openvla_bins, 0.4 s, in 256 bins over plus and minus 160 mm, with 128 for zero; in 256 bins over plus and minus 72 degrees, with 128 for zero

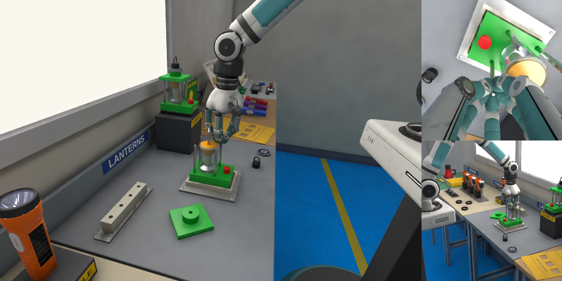R 34 -8 682, -6 90 44, -74 -33 58, 4, tips 0 -8 147, 10 -3 147, 7 9 147, -6 9 147, -9 -1 149. Camera 428, 5 -90 -43

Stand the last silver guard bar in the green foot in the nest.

128 129 129 128 128 128 9 128 123 130 134 125 131 132 134 131 123 135 132 118 126 133
